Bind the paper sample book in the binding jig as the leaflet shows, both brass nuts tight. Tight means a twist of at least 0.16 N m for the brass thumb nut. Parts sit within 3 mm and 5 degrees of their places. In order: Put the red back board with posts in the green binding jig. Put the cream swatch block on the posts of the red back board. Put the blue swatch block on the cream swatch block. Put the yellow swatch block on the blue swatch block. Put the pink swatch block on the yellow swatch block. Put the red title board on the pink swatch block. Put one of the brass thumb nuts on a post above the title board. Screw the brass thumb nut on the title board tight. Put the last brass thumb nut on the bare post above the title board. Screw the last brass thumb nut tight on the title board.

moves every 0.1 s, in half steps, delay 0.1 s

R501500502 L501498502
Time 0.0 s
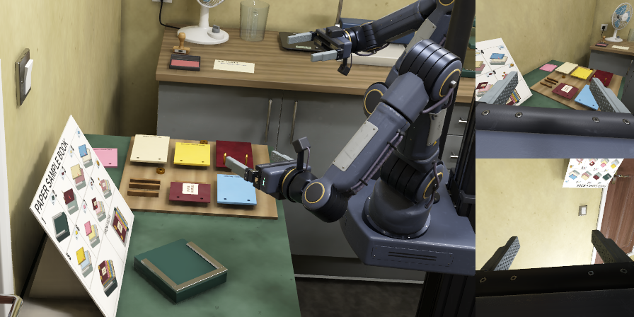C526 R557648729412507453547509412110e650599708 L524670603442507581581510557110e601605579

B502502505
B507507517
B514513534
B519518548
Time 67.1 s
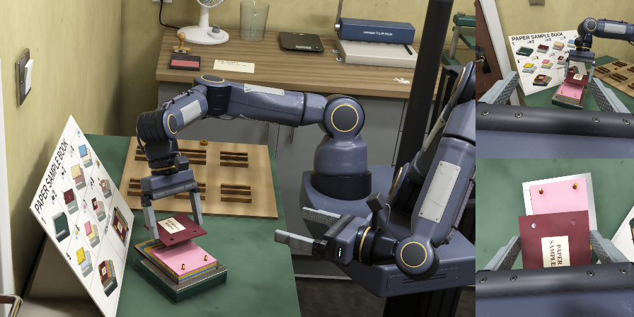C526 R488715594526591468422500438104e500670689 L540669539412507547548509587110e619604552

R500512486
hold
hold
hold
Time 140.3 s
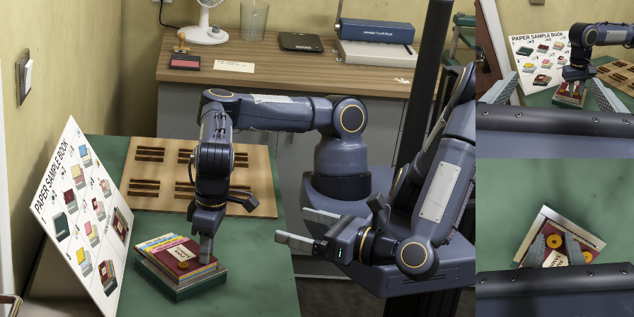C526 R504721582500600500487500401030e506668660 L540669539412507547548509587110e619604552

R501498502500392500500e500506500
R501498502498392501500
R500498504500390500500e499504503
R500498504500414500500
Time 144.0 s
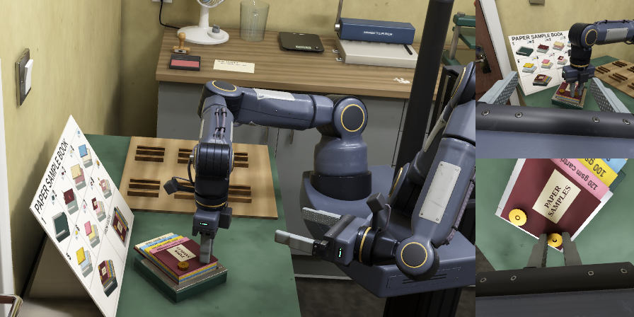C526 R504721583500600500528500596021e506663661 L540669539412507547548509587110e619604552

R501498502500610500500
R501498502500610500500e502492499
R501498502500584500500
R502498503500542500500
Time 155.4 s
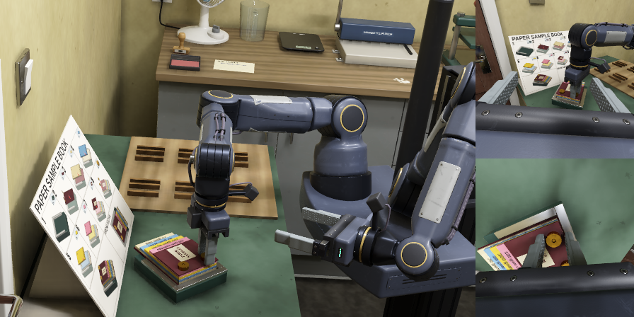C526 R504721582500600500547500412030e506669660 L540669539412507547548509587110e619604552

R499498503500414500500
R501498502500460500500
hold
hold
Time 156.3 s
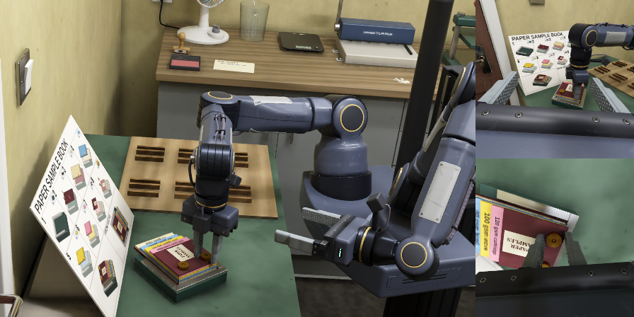C526 R504721582500600500589500454026e506670660 L540669539412507547548509587110e619604552

hold
R503498501499524498500
R503498501497568499500e499504498
R503498501498596501500
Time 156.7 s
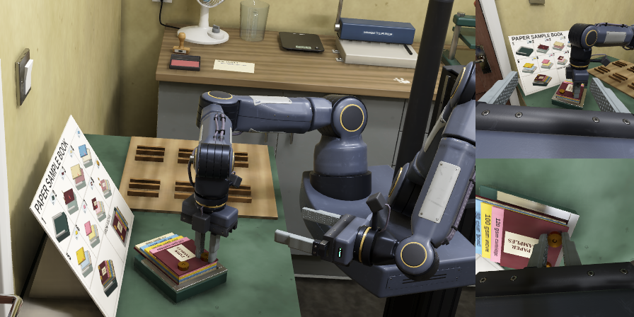C526 R504721583500600500585500448020e506669660 L540669539412507547548509587110e619604552

R503498501500604500500e501498502
R503498501500606500500
R503498501500606500500e501498502
R503498501498608501500
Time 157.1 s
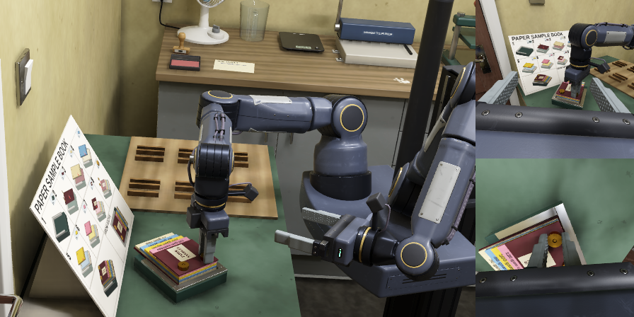C526 R504721583500600500527500404020e506669660 L540669539412507547548509587110e619604552

R503498501498608501500e500500500
R503498501500608500500
R503498501500604500500e502496499
R503498501500606500500
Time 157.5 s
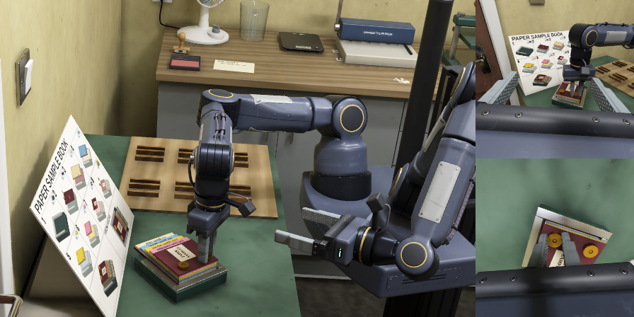C526 R504721583499600501448500414020e506668660 L540669539412507547548509587110e619604552

R503498501500608500500e501498502
R503498501498606501500
R503498501498606501500e500498500
R503498501498604501500
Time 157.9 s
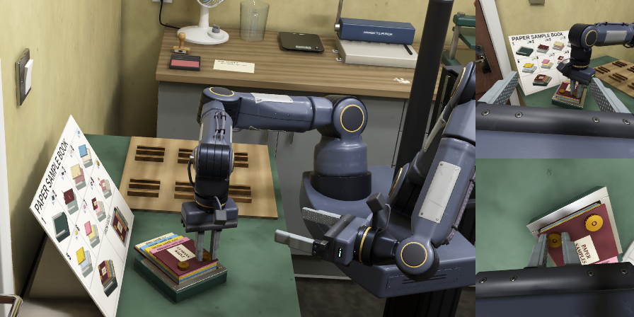C526 R504721583500600501402500478020e506667661 L540669539412507547548509587110e619604552

R503498501500608500500e501498494
R502498499500606500500
R503498501498606501500e500498500
R503498501498606501500
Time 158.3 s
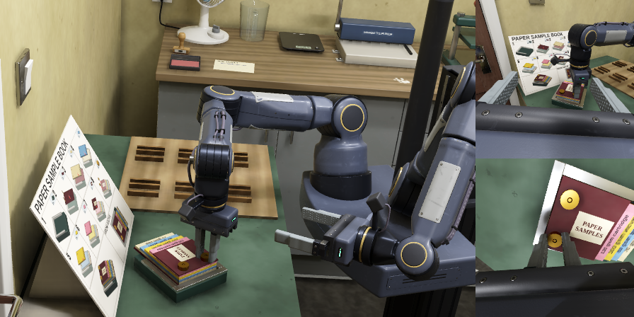C526 R504721583500600501416500554020e506666660 L540669539412507547548509587110e619604552

R503498501498604501500e501498497
R501498502498606501500
R501498502500606500500e502494499
R501498502500608500500
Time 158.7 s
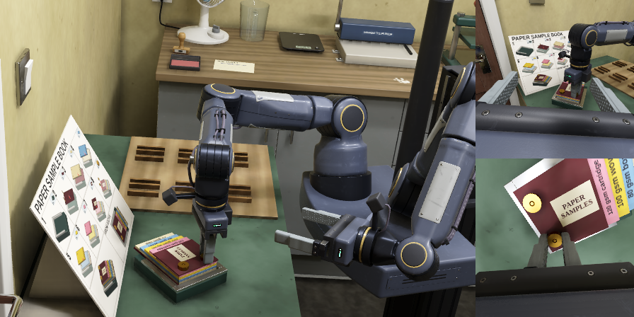C526 R504721583500600501491499600020e506664661 L540669539412507547548509587110e619604552

R501498502498606501500e500494500
R501498502500604500500
R501498502500604500500e502494499
R501498502498608501500
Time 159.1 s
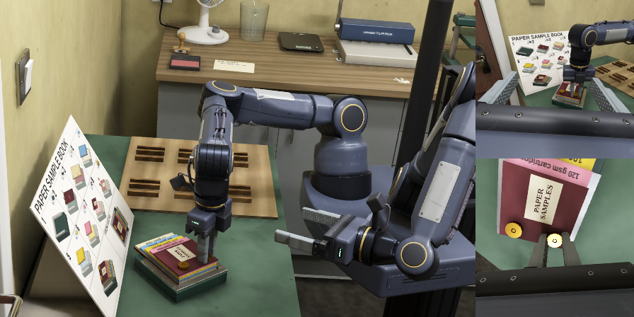C526 R504721583500600500565499576020e506663661 L540669539412507547548509587110e619604552

R501498502500608500500e502494499
R501498502500582500500
R503498501500540500500
hold
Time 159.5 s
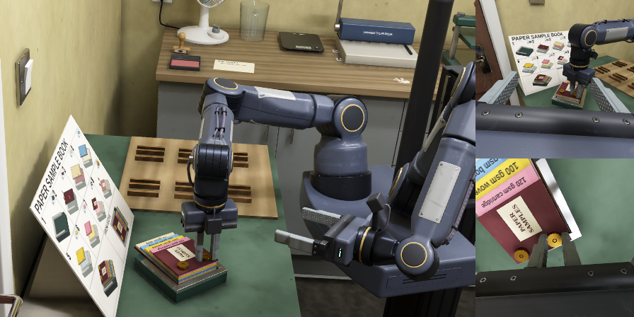C526 R504721583500600500597500523020e507661661 L540669539412507547548509587110e619604552

hold
R502498503500502500515
R502498503500502500511
hold
hold
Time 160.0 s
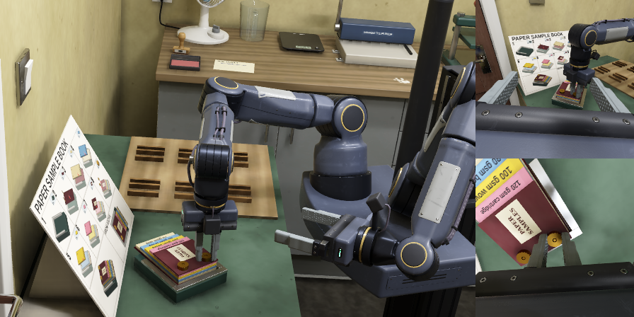C526 R504721582500600500598500519021e507661661 L540669539412507547548509587110e619604552

hold
hold
R501496502
R501486502
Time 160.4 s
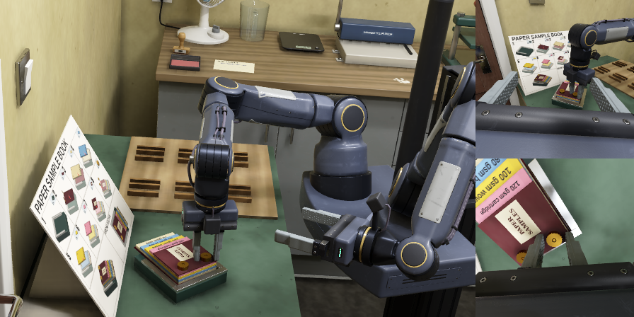C526 R504721583500600500598500518032e507661661 L540669539412507547548509587110e619604552

R502472503498500501500
R505456508497500502500
R510444515495500503525e498476520
R516448525492500505500e495474536
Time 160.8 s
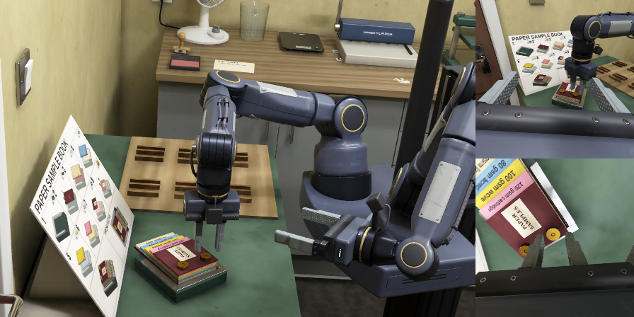C526 R505712584499600498598502518032e507656663 L540669539412507547548509587110e619604552

R525460532489500509500e508434550
R530462536488500510540e535378556
R532460544484500512540e565346561
R538458552481500512535e587350566
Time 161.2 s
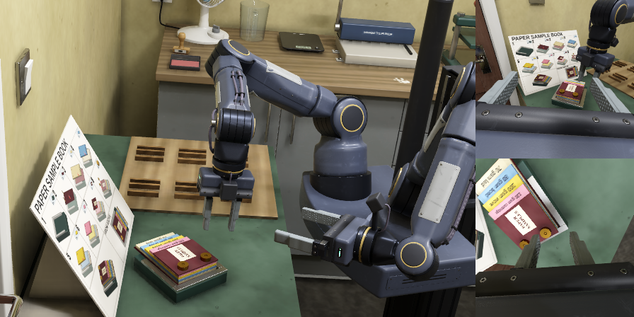C526 R510705590492599490598510517051e510642672 L540669539412507547548509587110e619604552

R540456560480500513540e604362571
R543454560478500514527e612384573
R539458554481500515522e600416565
R528468541486500511500e574448550
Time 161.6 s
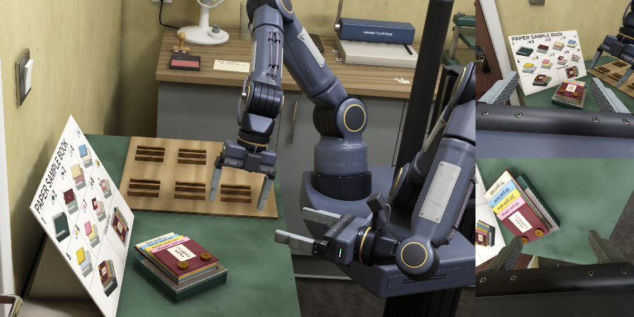C526 R519696602481595475596523515107e532612687 L540669539412507547548509587110e619604552

R516482525492500505500e545472531
R507492512
hold
hold
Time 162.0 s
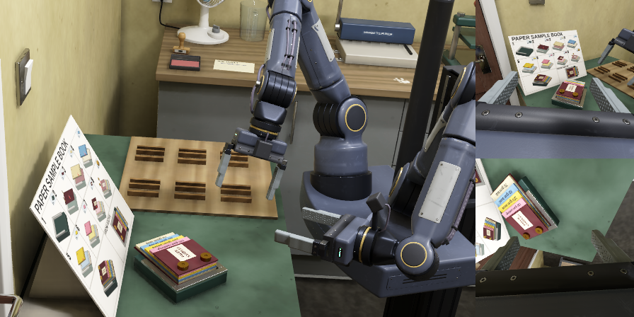C526 R522693606477593470595527514109e543604694 L540669539412507547548509587110e619604552

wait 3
R502500503
hold
R500498504
hold
hold
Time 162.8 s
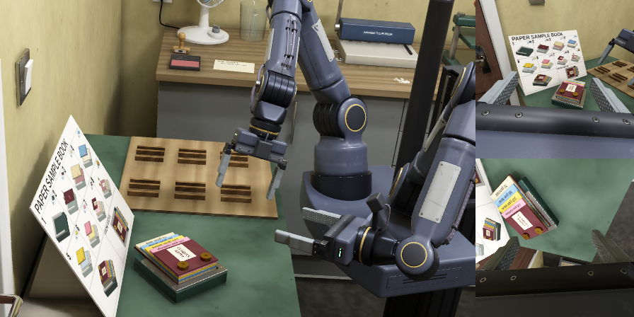C526 R522693607478593470595527514109e543604694 L540669539412507547548509587110e619604552

hold
hold
hold
hold
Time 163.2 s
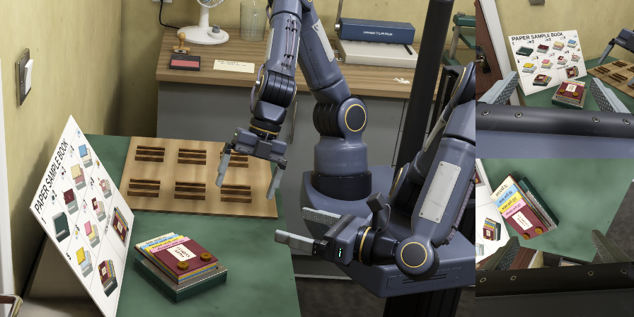C526 R522693607478593470595527514109e543604694 L540669539412507547548509587110e619604552

hold
hold
hold
hold
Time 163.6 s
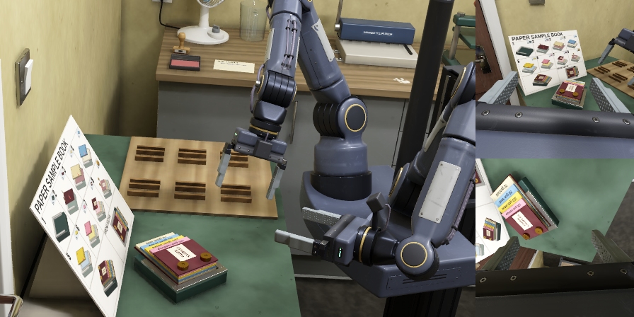C526 R522693607478593470595527514109e543604694 L540669539412507547548509587110e619604552

done
